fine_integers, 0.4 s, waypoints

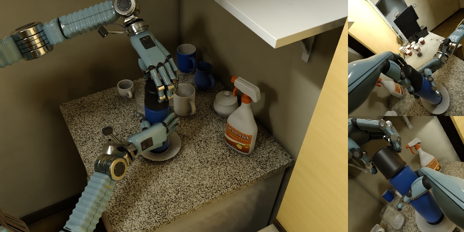R 647 -21 137, 22 96 -18, 97 -22 5, 67, tips 16 43 130, 25 126 127, 7 127 127, -11 132 123, -28 151 107. L 648 -39 257, 0 0 -100, -11 99 0, 77, tips 14 -45 128, 25 -138 128, 6 -139 128, -12 -132 122, -28 -135 106. Camera 330 -799 956, 32 63 -70, 89 -46 -1
64713,-2119,13737,-14998,-12535,-13023,6688,1608,4293,12962,2501,12565,12746,655,12695,12726,-1072,13193,12250,-2752,15111,10671,64787,-3896,25707,1708,-31347,-40,7658,1436,-4508,12836,2546,-13774,12761,625,-13859,12782,-1170,-13199,12240,-2755,-13454,10649

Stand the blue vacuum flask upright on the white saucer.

64533,-2053,13687,-14569,-12831,-12687,10800,1636,2008,12513,2453,15234,12616,657,14961,12633,-1072,14970,12254,-2753,15312,10500,64656,-3873,25740,1942,-31321,-38,9383,1558,-3425,12729,2495,-14366,12761,629,-14436,12746,-1170,-14366,12242,-2659,-14358,10748
